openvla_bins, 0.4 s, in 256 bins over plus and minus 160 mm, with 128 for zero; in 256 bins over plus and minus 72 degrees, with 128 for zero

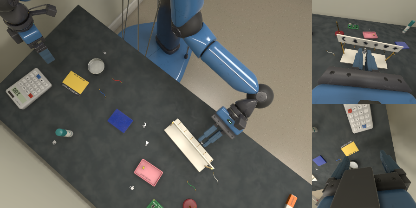R -382 -186 728, -6 32 94, -63 -75 22, 94. L 162 122 732, -69 66 30, -65 -75 15, 13. Base. Camera 832, 0 -19 -98

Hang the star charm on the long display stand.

128 128 128 128 128 128 255 124 132 133 128 128 128 24 128 128 128
